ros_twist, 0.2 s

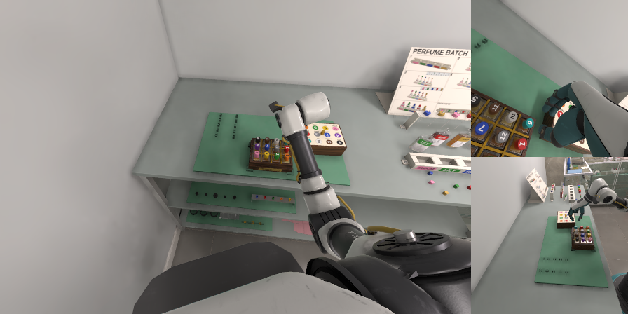R 506 -377 139, 1 -1 -100, 88 -47 1, 22, tips 15 29 125, 24 65 125, 6 66 126, -10 40 66, -22 39 59. Base. Camera 63 -25 674, 58 -16 -80, -28 -96 0

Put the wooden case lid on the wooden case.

twist: {linear: {x: 0.004, y: -0.101, z: -0.002}, angular: {x: 0.02, y: 0.00, z: -0.74}}
gripper: {position: 0.022}
thumb: {thumb_x: 0.000, thumb_y: 0.000, thumb_z: 0.000}
index: {index_x: 0.000, index_y: 0.000, index_z: 0.000}
middle: {middle_x: 0.000, middle_y: 0.000, middle_z: 0.000}
ring: {ring_x: 0.000, ring_y: 0.000, ring_z: 0.000}
little: {little_x: 0.000, little_y: 0.000, little_z: 0.000}
cmd_vel: {linear: {x: 0.000, y: 0.000}, angular: {z: 0.00}}
